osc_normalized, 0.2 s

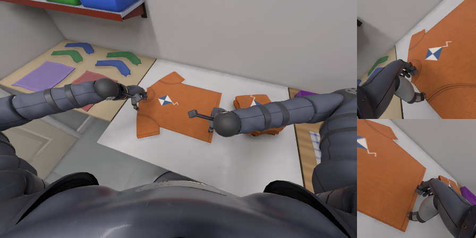R 386 -143 51, 0 0 -100, 96 -29 0, 60, tips 15 10 124, 21 84 126, 4 84 125, -12 85 122, -27 87 109. L 496 212 51, 0 0 -100, -96 30 0, 59, tips 15 -10 124, 21 -84 125, 4 -84 125, -12 -85 122, -27 -86 109. Camera 117 3 544, 51 2 -86, 4 -100 0

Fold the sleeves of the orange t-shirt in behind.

[0.000, 0.000, -0.014, 0.000, 0.000, 0.000, -0.25, 0.000, 0.000, 0.000, 0.000, 0.000, 0.000, 0.000, 0.000, 0.000, 0.000, 0.000, 0.000, 0.000, 0.000, 0.000, 0.001, 0.001, -0.015, 0.000, 0.000, 0.000, -0.25, 0.000, 0.000, 0.000, 0.000, 0.000, 0.000, 0.000, 0.000, 0.000, 0.000, 0.000, 0.000, 0.000, 0.000, 0.000]
